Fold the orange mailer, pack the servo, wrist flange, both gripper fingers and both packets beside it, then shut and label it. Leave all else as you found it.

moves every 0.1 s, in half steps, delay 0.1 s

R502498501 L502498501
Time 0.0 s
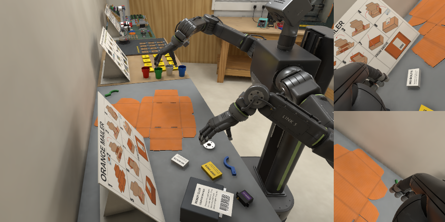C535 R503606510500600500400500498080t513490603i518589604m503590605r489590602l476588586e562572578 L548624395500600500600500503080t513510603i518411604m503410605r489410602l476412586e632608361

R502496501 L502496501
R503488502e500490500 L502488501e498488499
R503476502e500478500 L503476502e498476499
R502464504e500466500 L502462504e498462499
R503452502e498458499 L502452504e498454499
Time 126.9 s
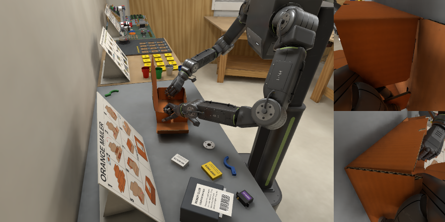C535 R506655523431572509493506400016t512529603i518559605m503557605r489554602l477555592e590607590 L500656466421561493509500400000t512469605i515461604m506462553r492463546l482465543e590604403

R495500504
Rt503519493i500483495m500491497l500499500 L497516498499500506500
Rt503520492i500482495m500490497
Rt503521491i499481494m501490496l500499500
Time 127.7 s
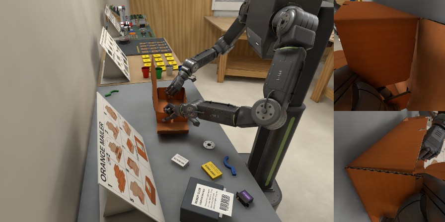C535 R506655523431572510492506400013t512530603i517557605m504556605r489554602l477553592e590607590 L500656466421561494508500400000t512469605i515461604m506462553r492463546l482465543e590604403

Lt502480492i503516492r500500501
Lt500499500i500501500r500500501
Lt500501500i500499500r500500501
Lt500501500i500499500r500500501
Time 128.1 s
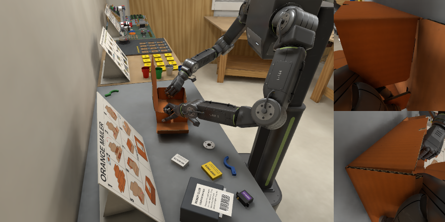C535 R506655523431572510492506400012t512531603i518556605m504555605r490554602l477552592e590607590 L500656466421562494509500400000t512471605i514460605m506462553r492463546l482465543e590604403

Lt500501500i500498500
Rm500489495r500496499 Lt500501499i499494501
Lt501501499i499492501
Li499491500
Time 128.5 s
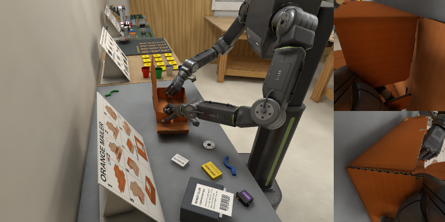C535 R506655523431572510492506400012t512531603i518556605m503555605r490554602l477552592e590607590 L500657466422562494509501400001t512474605i515459605m506462553r492463547l482465543e590604403

Li500496499
Li500500498r500500499
Lt500502500i499496500m500500502r500501501l500500501
L501512498t500501500i499495501m500502504r500503503l500502504
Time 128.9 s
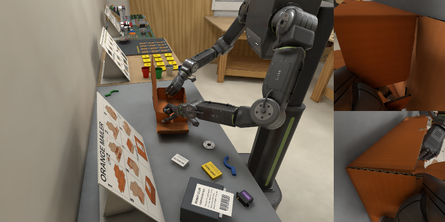C535 R506655523431572510492506400012t512531603i518556605m503555605r490554602l477552592e590607590 L500657466422562494509500400004t512475605i514455604m506462553r492463547l482465543e590604403

Lt500503500i499491501m500501503r500501504l500501503
Lm500502504r500500504l501501504
Lm500501503r500501504l501501503
Lt501500500m500501503r500501504
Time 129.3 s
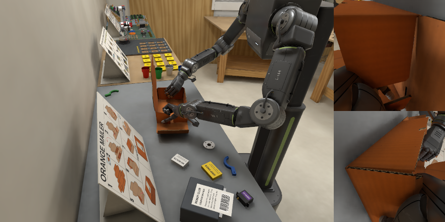C535 R506655523431572510492506400012t512531603i518556605m503555605r490554602l477552592e590607590 L499657466422562494509500400010t512477605i513446605m506464558r492465551l482466547e590604403

Lt500502500i499496500r500501503
Lm500500502l500500501
Rt505524489i499480492m501488495r500495498 Lt500502500i500497500r500500501
Lr500500501
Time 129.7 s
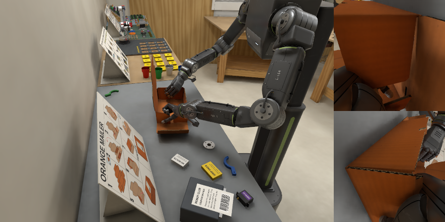C535 R506655523431572510492506400012t512531603i517556605m504555605r490554602l477552592e590607590 L499657466422562494509500400013t512479605i512442605m506464561r492466555l482467550e590604403

L507504500499500502500t500502500i500498500m499499501
L521494501500500493500
L531480503499500486500t500502500i500498500
L538470502501500479500
L538464502500500477500t500502500i500498500
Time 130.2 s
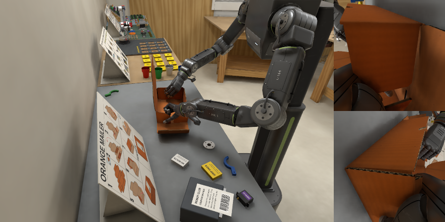C535 R506655523431572509493506400011t512531603i516555605m504554605r489553602l477552592e590606591 L502656466426567494508500400016t512481605i513440605m505464562r492466555l482467550e591603401

Rt504521491i501483494m499491496r500498500 L539464505502500473500
Rt504523489i501483493 L537470504501500475500
R500500500500500500500t504525488i500482493m500490495 L536482503501500479500
Rt503518493i499486495m501493497 L535490500500500484500
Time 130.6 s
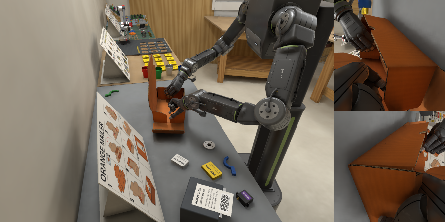C535 R506655523431572510492506401011t513530603i518555605m503553605r489552602l477552592e590607590 L509650467437577494509499400019t512483605i513438605m505464562r492466555l482467550e591600397

R502498501t503515494i500487495 L537496501499500486500
Rt503519493i500485495 L529496502500500488500
Rt503522490i500484494m500492496r500497499 L518498501
Rt502516494i499487496m500494497r500498500
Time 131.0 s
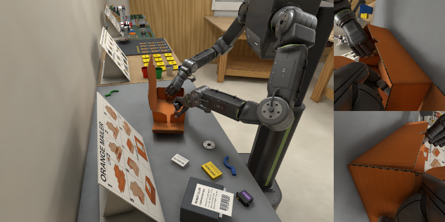C535 R506655523431572510492506401011t513530603i518555605m504553604r489552602l477552592e590607590 L516649467444583494509498400019t512483605i513438605m505464562r492466555l482467550e592598395

hold
Lt501498500
Rt502518493i500486495m500493497r501497499 Lt501491499i501507499m500500499r500500499
Rt502521491i500484494m500492497r501496499 Lt500497500i500502500m501500500r499500500
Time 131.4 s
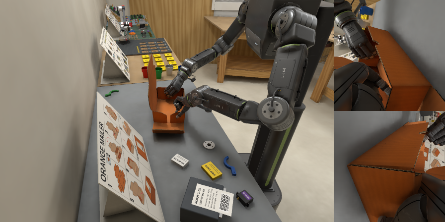C535 R506655523431572510492506401011t513530603i517554605m504553604r489551602l477552592e590607590 L516649467445584494509498400018t513482605i513438605m505464562r492466555l482467550e592598395

Rt502519492i500485494m500493497r500497499 Lt500495499i500505499r499500500
Rt502516494i499487495m500494497 Lt501489497i501511498m500500498r500500498l500500498
Lt500499500i500503500m500500501r501500500l500500501
Rm500495498 Lt500496499i500503499m499500500l501500500
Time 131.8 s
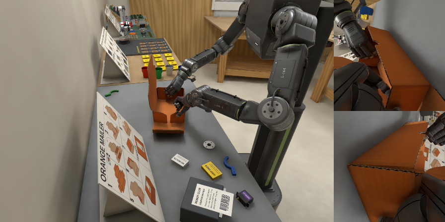C535 R506655523431572510492506401011t513530603i518554605m503553604r489551602l477552592e590607590 L516649467445584494509498400003t513472603i514448604m505464561r491466554l482467549e592598395

Rt502518493m500494498 Lt501488496i502511496m500500498r500499499l500500499
Rt502522490i500486494m500494497r501497499 Lt501483494i502515494r500500497l501500498
Rt503525488i499484493m500493496r501496499 Lt499504502i498497502m500500501r500500501l500500501
Rt503526487i499483493m501492496 Lt500503502i499496502r500500502
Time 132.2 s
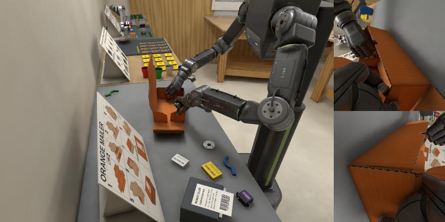C535 R506655523431572510492506401010t513530603i518553604m503552604r490551602l477552592e590607590 L516649467445584494509498400000t513466601i514454602m505464559r492466553l482467548e592598395

Rt502518493i499487495m501494498r500497499 Lt501492497i501507498m500499500r500499500l500500499
Lt503477490i504521490m500500497r500500497
Rt503521490i500485494m500493497r500496499 Lt503478489i504521490
Rt503525488i500483493m500492496 Lm500500497r500500498l501500498
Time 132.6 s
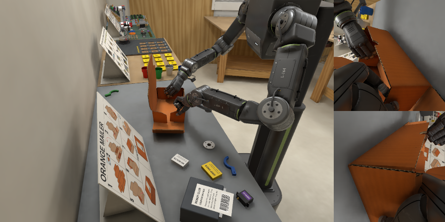C535 R506655523431572510492506401010t512530603i517553604m504552604r489551602l477552592e590607590 L516649467445584494509498400000t514465602i514455603m505463559r492466553l482467548e592598395

Lt503480490m500500497r500500498
Rt503526488i499482493m500491497r501495498l500498500 Lt503478489i504519490r500500498l501500498
Li504520490m500500497r500500498l500500498
hold
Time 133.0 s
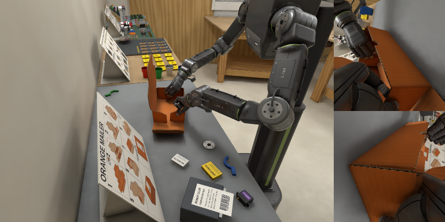C535 R506655524431572510492506401009t512531603i517553604m503552604r490550602l477551592e590607590 L516649467445584494509498400000t513465602i514455603m505463556r492466550l483467546e592598395

Li504520489m500500498r500500498l500499498
L500500500
L497504501m500499499r499499498
L495506501
L493508500
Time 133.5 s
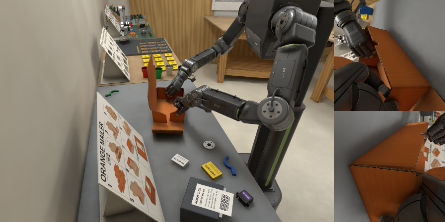C535 R506655524431572510492506401008t512531603i516552605m503552604r490550602l477550592e590607590 L516649467445584494509498400000t513465602i514455603m505463553r492466548l482466543e592598395

L491510499
L491512499m500500499r500499499l500499500
L492514498
Rt502519492i501486494m501494497r500497499
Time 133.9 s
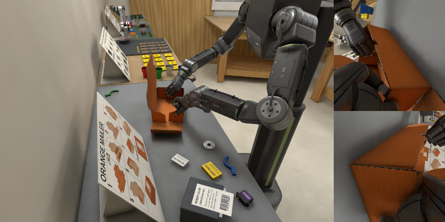C535 R506655524431572510492507401008t512531603i516552605m503551604r490550602l477550592e590607590 L515650467445583494508499400000t513465602i514456603m505462553r491465547l482466543e591598396

Rt502516494i501488495
hold
R501500498t501517493
Rt501518493 L497512498
R500502500m500495498
R500508500500504500500t501521491i499487495m500494497r500497499
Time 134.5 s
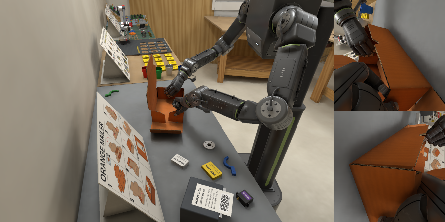C535 R506655524431572510492506401009t513530604i518552604m503551604r489550602l477550592e590607590 L515650467445583494508499400000t512465602i514456603m505462552r492464547l482465543e590598396

R498512499500506500500t501519492
R498516499500506500500
R497520498500506500500t503522490i499486494r501496499
R496524500501506498500t504525488i499486494m501493497r501496498
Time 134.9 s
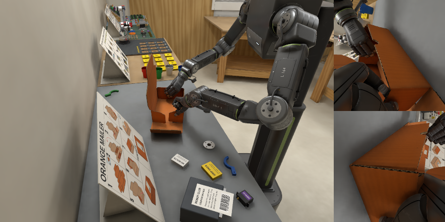C535 R506656524431571512489506401007t511530603i518551604m503550604r489549602l477550592e591608589 L515650467445583494508499400000t512465602i514456603m505462552r492464547l482465543e590598396

R496528500501506498500t506530484i499487495m501494498
R496530500501506498500
R496532500500506500500t507528485
Rr500498499
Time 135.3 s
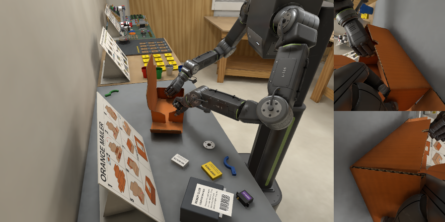C535 R506657524432572515484506401004t509532603i517548603m504549603r490549601l477550592e592609587 L515650467445583494508499400000t512465602i514455603m505462552r492464547l482465543e590598396

hold
hold
hold
hold
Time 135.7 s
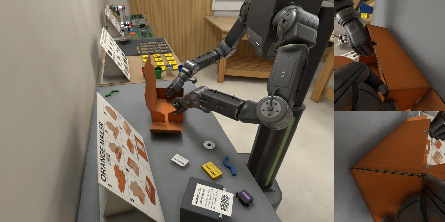C535 R506657524433573515483506402004t508532602i517548603m504549603r489549601l477550592e593610586 L514650467445583494509499400000t512465602i514455603m505462552r492464547l482465543e590598396

R494530499t507523489i500493497m500497499r501498500
R494532499t507519492i500495498m500498499r500499500
Rt506517494i501496499m500499500
Rt506515495i501498499r500499500
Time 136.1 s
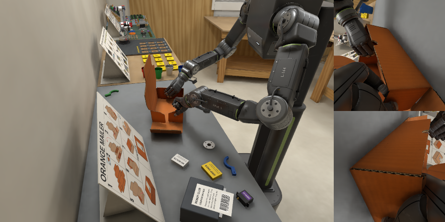C535 R506657524433573515483506402004t508531603i517548603m504549603r489549601l477550592e593610586 L514650467445583494509499400000t512465602i514455603m505462552r492464547l482465543e590598396

Rt506514495m500500501
Rt506513496i500499500
Rt506512496
hold
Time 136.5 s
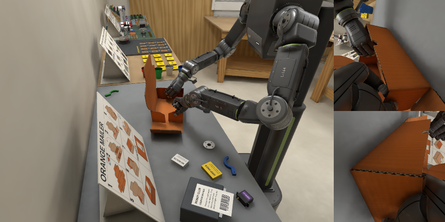C535 R506658524434574515484506401006t508530603i518548603m504549604r489549602l477550592e592610586 L514650467445583494509499400000t512465602i514455603m505462552r492464547l482465543e590598396

Rt506511497i500500499
R493528500 Lt505479489r500499500
Lt505484493i503514493l500500499
Ri500500501 Lt504488495i502510495
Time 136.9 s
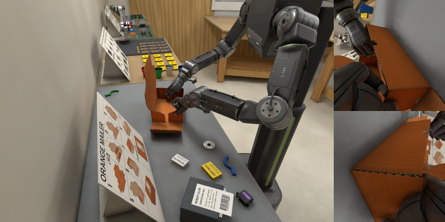C535 R506658524435574515484506401006t508530603i518548603m504549604r490549602l477550592e592609586 L514650467445583494509499400000t512465602i514455603m505462552r492464547l482465543e590598396

Lt502494498i501505498l500499500
Rm500501500 Lt499500500i500501500r500501500l500500501
Rt505511497 Lt500501500i500499500
Li500501500
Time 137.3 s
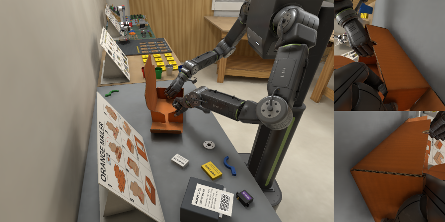C535 R506658524435574515484506401007t508530603i518549604m504550604r490549602l477550592e592609586 L515651467445583494509498400000t511466603i514454604m505462552r492464547l481465543e590598396

Lt501500500i500500499
Lt501502500i500498500
Lt501504500i500496500
hold
Lt500505501i499497501m500500502r500500501l500500501
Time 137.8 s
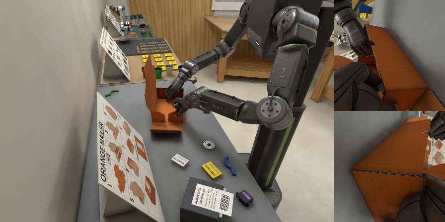C535 R506658523435574515484506401007t508530603i518549604m504550604r490549602l477550592e592609586 L515651467445583494509498400000t511469603i514451603m505462552r492465547l481465543e590598396

Lt500506501i499497501m500501506r500501505l501502504
Lt501508501i499494501m500501504
Li500494501m500501506r500501503l500500502
Lt501504501r500500502l500500501
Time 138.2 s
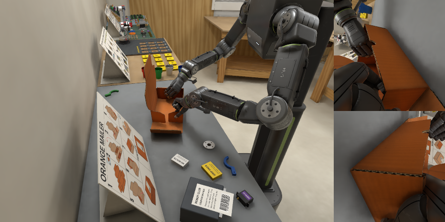C535 R506658523435574515484506401007t508530603i518549604m504550604r490549602l477550592e592609586 L515651467445583494509498400008t512475604i513446605m506463557r492466551l482467547e590598396

Lm500500504l500500501
L482500499501504503500t500501500r500500502
L466496498500508507500l500500501
L450494498500512512500m500500501r500500502l500500501
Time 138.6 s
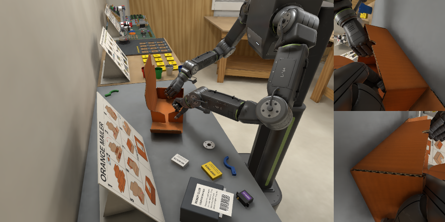C535 R506658523435574515484506401007t508530603i518549604m504550604r490549602l477550592e592609586 L514651467445583494508498400014t513479604i513442605m506464561r492466553l482467548e590598396

L445494497502514513500l500500501
L449500499502510513500i499499500l501500501
L453508500502506513500
L457514502499502513500
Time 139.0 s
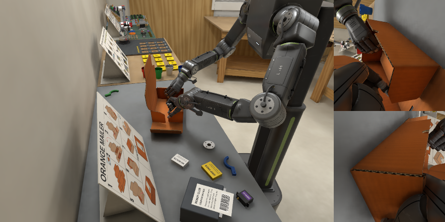C535 R506658523435574515484506401007t508530603i518549604m504550604r490549602l477550592e592609586 L506649467438579499501499400014t513480604i513442605m506464562r492466555l482467549e584596397

L457516502501500514500l500500501
L467514501
hold
L491504499499500502500
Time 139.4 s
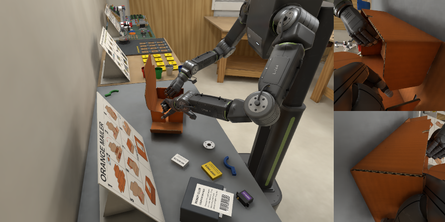C535 R506658523435574515484506401007t508530603i518549604m504550604r490549602l477550592e592609586 L499651467432573500500499400015t513480604i512441605m506464562r492466555l482467550e581597400

Li500501500
Lt500499500i500502500
Lt501491498i502510498m500500499r500500499l500500499
Lt500498500i500503500m500499500r500501500l500501500
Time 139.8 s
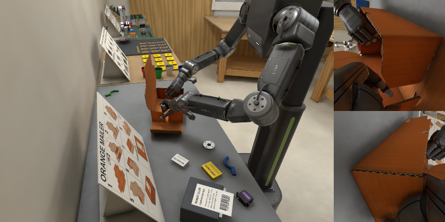C535 R506658523435574515484506401007t508530603i518549604m504550604r490549602l477550592e592609586 L498652467431573499500499400014t513480604i512442605m506464562r492466555l482467550e581597400

Lt501494499i501507498l500500499
Lt499504501i499497501r500500501l501500500
Lt500499500i500501500
Lt500492498i501508498m500500498r500499498l500500499
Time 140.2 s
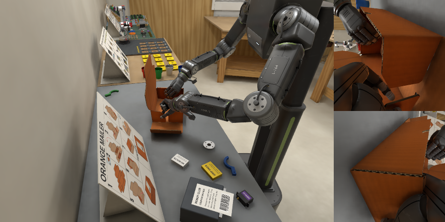C535 R506658523435574515484506401007t508530603i518549604m504550604r490549602l477550592e592609586 L498652467431573499500499400006t513475603i513448604m506463562r492467555l482467549e581597400

Lt500499501i500501501m499500500r499500500l500500501
Lt500496499i500503499r499500500l500500501
Lt499504501i499496501r500500501
Lt500498501i500501501m500500501
